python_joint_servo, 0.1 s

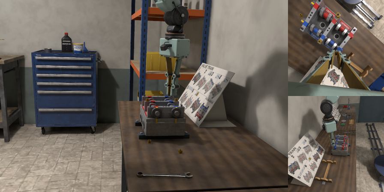R joints 71 52 88 0 40 169, 312 -832 169, 0 0 -100, 87 50 0, 12. Torso joints 224. Base. Camera -879 -543 427, 96 -13 -23, -12 -99 3
arm.servo_j([1.243, 0.908, 1.530, -0.004, 0.703, 2.951])
arm.gripper.move(0.012)
torso.move(0.224)
base.move(0.000, 0.000, 0.000)

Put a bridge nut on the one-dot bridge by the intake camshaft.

arm.servo_j([1.243, 0.909, 1.530, -0.004, 0.701, 2.951])
arm.gripper.move(0.022)
